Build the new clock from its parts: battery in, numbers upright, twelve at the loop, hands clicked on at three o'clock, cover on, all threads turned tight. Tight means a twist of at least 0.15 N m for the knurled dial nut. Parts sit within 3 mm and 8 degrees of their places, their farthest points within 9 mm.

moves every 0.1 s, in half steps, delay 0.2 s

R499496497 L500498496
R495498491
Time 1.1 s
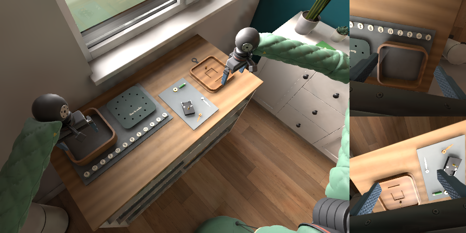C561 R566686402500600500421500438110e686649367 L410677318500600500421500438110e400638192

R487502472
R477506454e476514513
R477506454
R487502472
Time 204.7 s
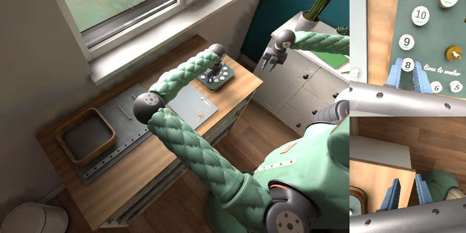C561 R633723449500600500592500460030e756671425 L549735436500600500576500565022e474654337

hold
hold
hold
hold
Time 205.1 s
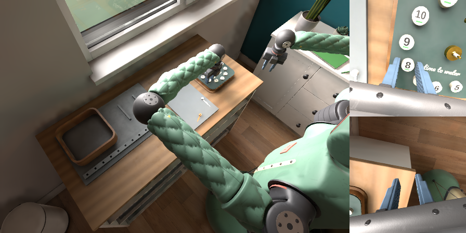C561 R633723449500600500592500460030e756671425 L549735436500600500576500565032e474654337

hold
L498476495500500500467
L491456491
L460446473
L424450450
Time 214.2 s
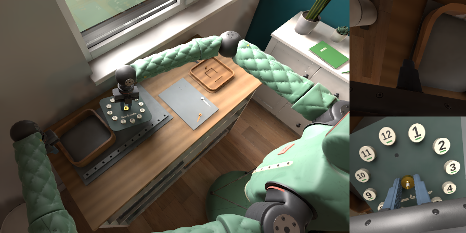C561 R441716378484598486590521537024e567662435 L362722320500600500571500570000e441656220

R592500562508492493500e561492545
R591500560508492493500
R593500561506490492500
R596500564506490492500
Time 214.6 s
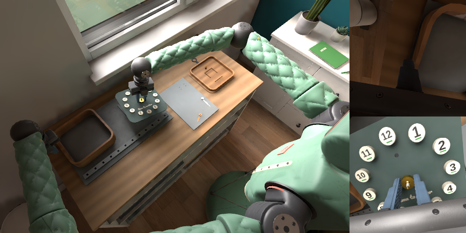C561 R459717390489599490589514543024e582660446 L362723320500600500571500570000e441657220

R593500565508492493500
R593500565508492493500
R592500562507492494500
R592500562507492494500
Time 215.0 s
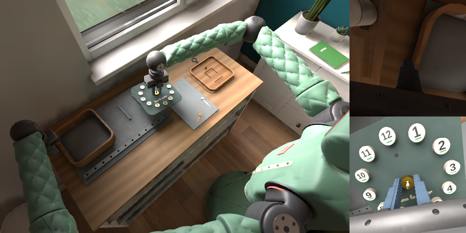C561 R478718403495600494587508550024e598659455 L362722321500600500571500570000e441657220

R594500563508492493500e568498529
R591500562506492492500e572494526
R592500562504494495500
R591502562
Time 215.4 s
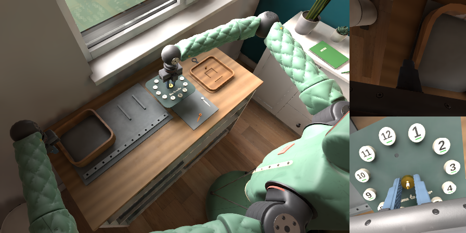C561 R496718416499600499584501555024e615656462 L362722321500600500571500570000e441656221

R588494562
R589496561
R590498559e587510516
R590498559e589504512
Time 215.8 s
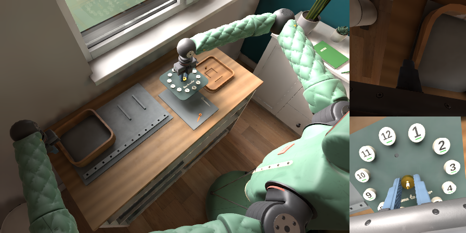C561 R515719428500600500583500556024e636658467 L362722321500600500571500570000e441657221

R587498560
R589500561
R587498560
R590500559
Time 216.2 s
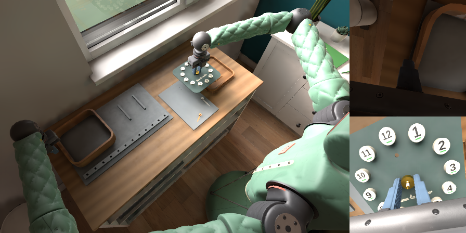C561 R533719441500600499583501556024e657659469 L362722320500600500571500570000e441657221

R586502557e581510496
R580508552e571506493
R560520541
R540534527
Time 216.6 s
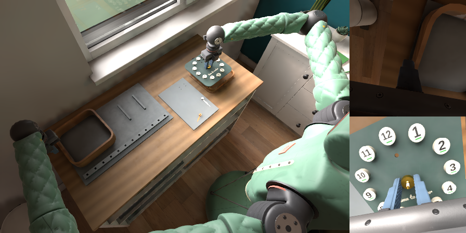C561 R550721452500600499583501556024e676660467 L362722321500600500571500570000e441657221

R520536514
R509528504
R504514500
hold
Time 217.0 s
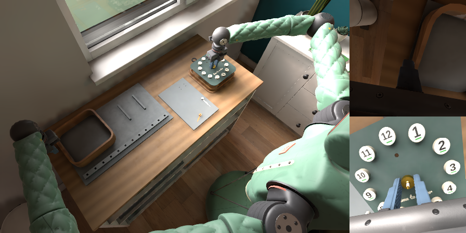C561 R555728456500600499583500556024e682663467 L362723321500600500571500570000e441657221

R503496499
hold
hold
hold
R500496500
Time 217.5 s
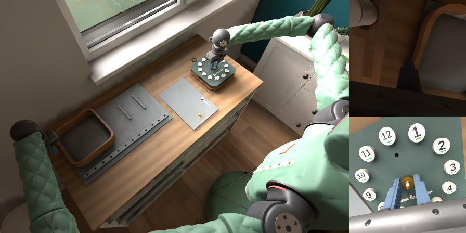C561 R556729456500600500583500556024e682664467 L362722321500600500571500570000e441657221

R498496499
hold
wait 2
R504506500
R505516498
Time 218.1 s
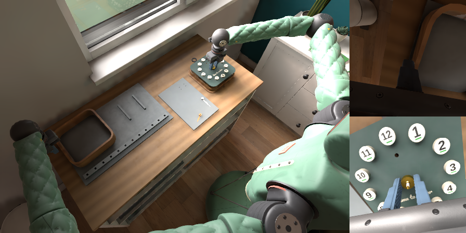C561 R555729456500600500583500556024e681664467 L362723321500600500571500570000e441657221

R505520498
R503514499
R503510499
R503504499
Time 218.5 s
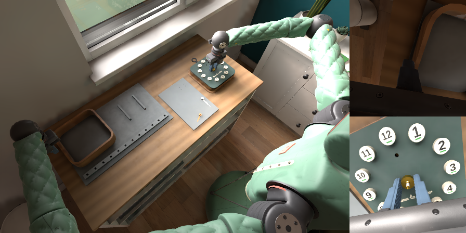C561 R556733456500600499583500556024e682665467 L362722321500600500571500570000e441657221

R503502499
R503504499
R503506499500498500500
R503506499
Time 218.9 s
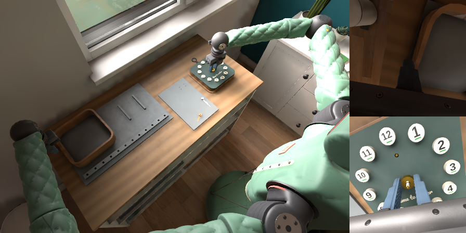C561 R555734456500600500583500555024e681666467 L362723321500600500571500570000e441657221

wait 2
R503502499
R503502499500502500500
R503504499500508500500
R503504499500514500500
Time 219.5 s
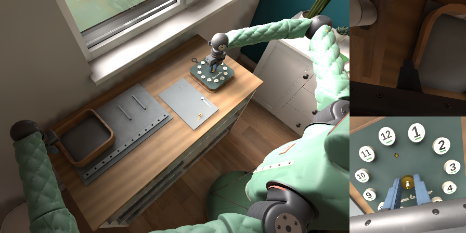C561 R555735456500600500583500556024e681666467 L362722321500600500571500570000e441657221

R503504499498522499500
R503502499498530499500e490500502
R503502499500528500500
R503502499500522500500
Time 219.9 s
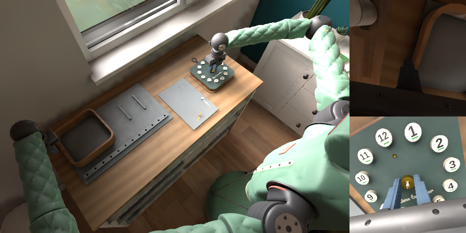C561 R555735456500600499588500547025e681666467 L362723321500600500571500570000e441657221

R503502499500514500500
hold
hold
R503498499
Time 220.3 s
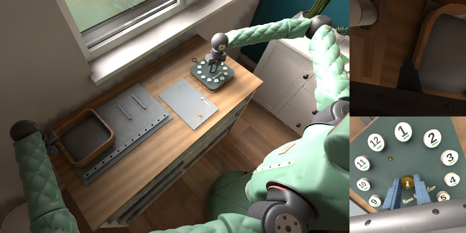C561 R555735456500600499594500535025e681666467 L362723321500600500571500570000e441657221

R503498499500502500513
hold
hold
hold
hold
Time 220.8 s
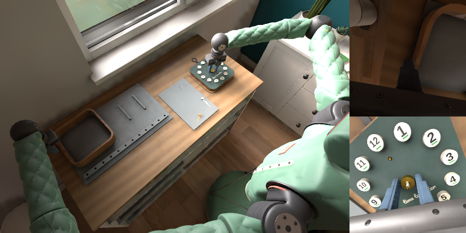C561 R556735455500600499594500535038e681666467 L362723321500600500571500570000e441657221

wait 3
R502476501
R502454496
R496442480
R489448457500500500470
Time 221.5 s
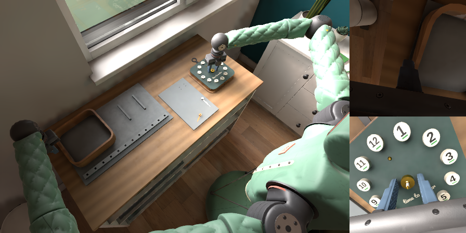C561 R555733456500600500594500534038e681665467 L362723321500600500571500570000e441657221

R480466434e457488507
R475488420e450492508
R480512429e447500506
R486526445
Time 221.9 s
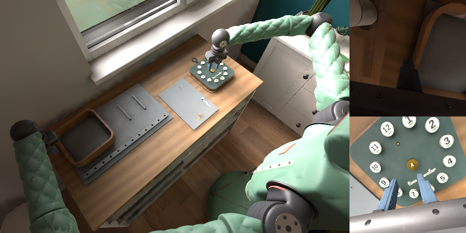C561 R552724446500600500594500534026e676662468 L362722320500600500571500570000e441656221

R493532468
R500532487
R503520499
hold
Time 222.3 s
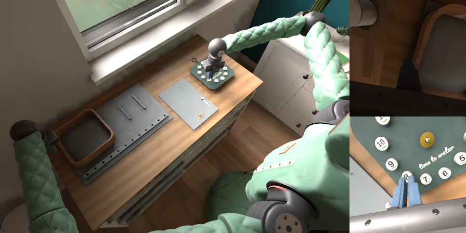C561 R549730436500600500594500534006e671664468 L362723321500600500571500570000e441656221

R502498501
hold
R503500499
R503506499
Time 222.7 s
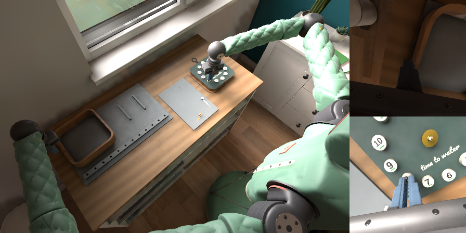C561 R549732436500600500594500534006e671664468 L362722320500600500571500570000e441656221

R503512499
R502514501
R502518501
hold
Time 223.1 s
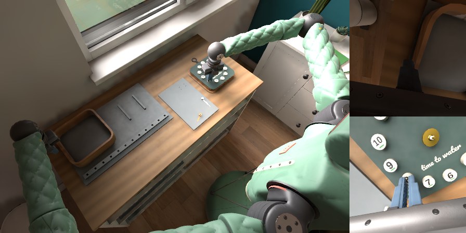C561 R549733436500600500594500534006e671665468 L362722320500600500571500570000e441656221

hold
R504506502
R504500500
hold
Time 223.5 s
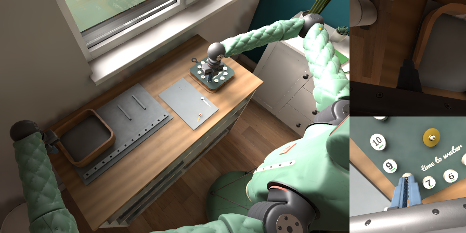C561 R549733436500600500594500534006e670665468 L362723320500600500571500570000e441656221

R503500499
hold
hold
R497486503
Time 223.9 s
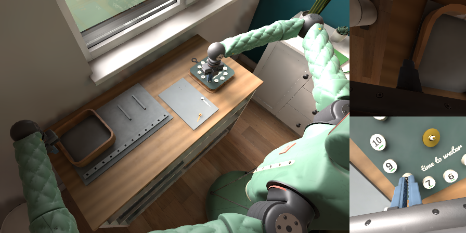C561 R549733436500600500594500534006e671665468 L362723321500600500571500570000e441656221

R490474508
R471476520
R456488528e453496502 Le494506522
R460506525e453500502
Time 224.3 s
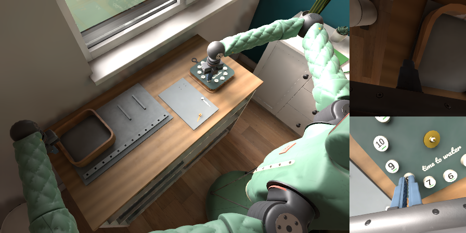C561 R547730437500600500594500534006e668664469 L362723321500600500571500570000e441656221

R477516516
R493518506
R501514503
R504512500
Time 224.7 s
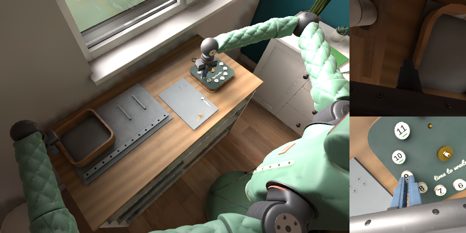C561 R540732442500600499594500534006e663664469 L362723321500600500571500570000e441657221

R504514500
R504514500
R504512500
R504502500
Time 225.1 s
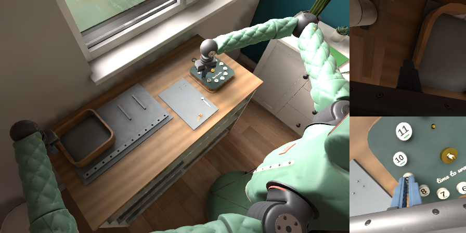C561 R540733442500600500594500534006e663665469 L362722320500600500571500570000e441657221

R504492500
R504490500
hold
hold
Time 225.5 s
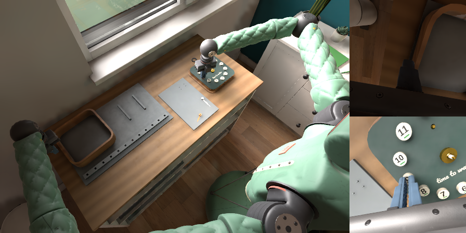C561 R540733442500600500594500534006e663665469 L362723321500600500571500570000e441657221

hold
hold
hold
hold
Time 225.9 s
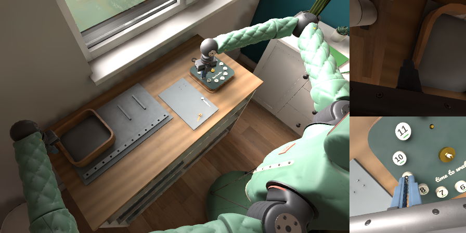C561 R540732442500600500594500534006e663664469 L362723321500600500571500570000e441657221

hold
R504498500
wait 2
R502498501
hold
R503496499500498500525
R503488495500486500500
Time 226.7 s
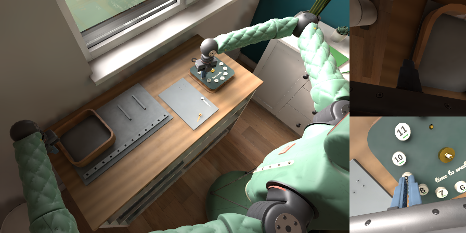C561 R540732442500600500594500534006e663664469 L362723321500600500571500570000e441657221

R500480485499470502500
R498476466499448502500
R496480446500430500500e469494501
R496484428500418500500e456494500
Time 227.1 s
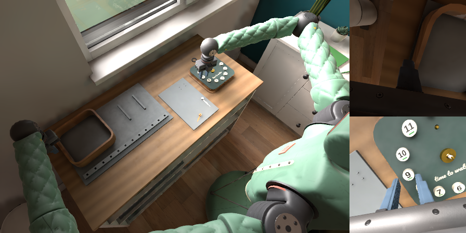C561 R540730439500600499585500553031e663664469 L362722321500600500571500570000e441657221

R495490421500414500500e452498500
R494494412500412500500e449500501 Le498506519
R493498409500412500500e445498499
R494502407500410500500
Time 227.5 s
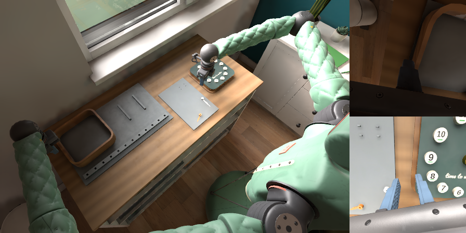C561 R538727423500600500540500591031e655661469 L362722321500600500571500570000e441656221

R493498411500412500500
R494504407500412500500
R493506409499414502500e433508493
R494508412497414501500e432506491
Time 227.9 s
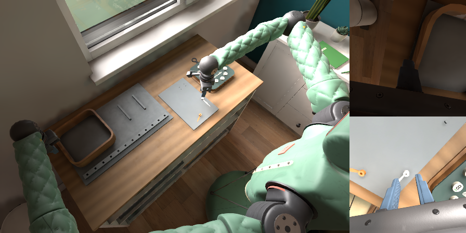C561 R536728403501600501478499597031e643662468 L362723321500600500571500570000e441657221

R495512416498412499500e432508491
R496520428500418500500e435516488
R495520438500424500500e443514489
R500522458500442500500
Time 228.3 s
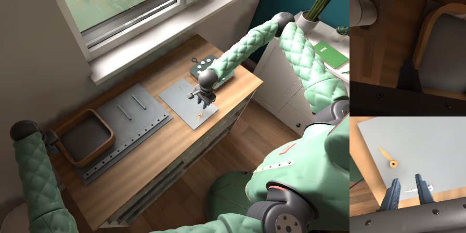C561 R534731386500600501425500566031e630663466 L362723321500600500571500570000e441656221

R501516478500460500500
R503510493499480502500
R503502499
hold
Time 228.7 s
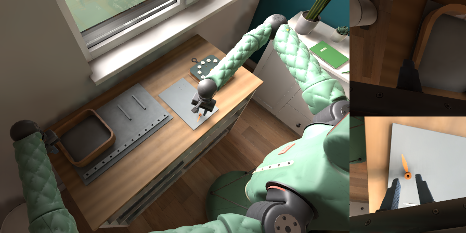C561 R533735380500600501408500540031e625665465 L362723321500600500571500570000e441656221

hold
R500514500
R498526499
R500526500
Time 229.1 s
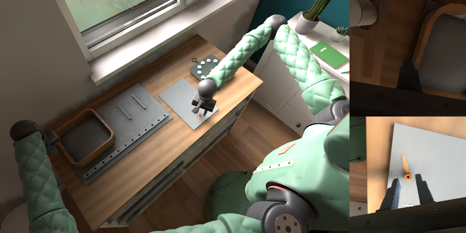C561 R533736380500600500408499540031e625665465 L362723320500600500571500570000e441656221

R502512501
hold
R503498499
R503498499500500500469
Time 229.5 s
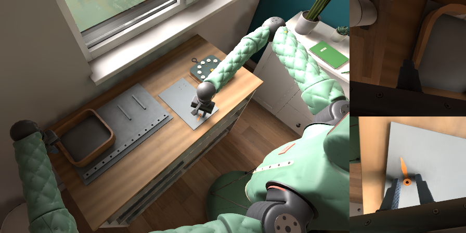C561 R533740381500600500408500540031e625668465 L362723321500600500571500570000e441656221

hold
hold
hold
hold
hold
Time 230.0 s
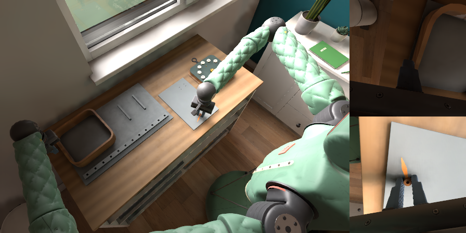C561 R533740380500600500408500540014e625668465 L362723321500600500571500570000e441656221

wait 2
R503482503500512500500
R505468509500526500500
R508462526500552500500
R516464542500576500500e540486509
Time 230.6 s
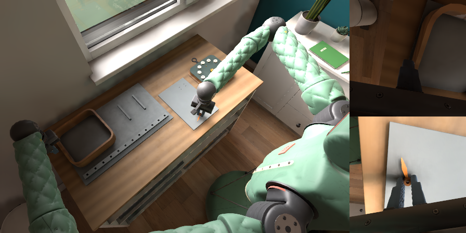C561 R533737381500600500412500548014e626667466 L362723321500600500571500570000e441656221

R520468558500590500500e550488510
R522472567500594500500e559492512
R522476572500594500500e561496511 Le495510520
R523478574500596500500e564494510
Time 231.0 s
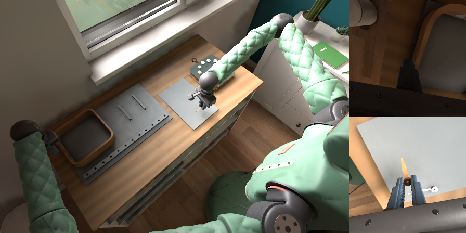C561 R536731392500600500453500588014e637664468 L362723320500600500571500570000e441656221

R525486575500596500500e561504506
R522480576502592501500e557498504
R525484580502594501500e558498503
R525482580500594500500e556496502
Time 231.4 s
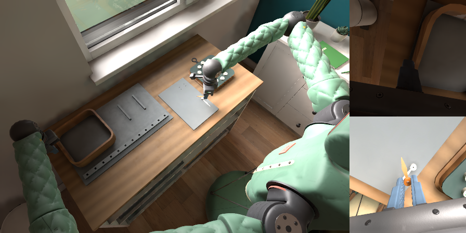C561 R541728407500600500519500598014e651663469 L362723320500600500571500570000e441657221

R527484581500596500500
R525486580500596500500
R525488580500594500500
R525490580500596500500e543500498
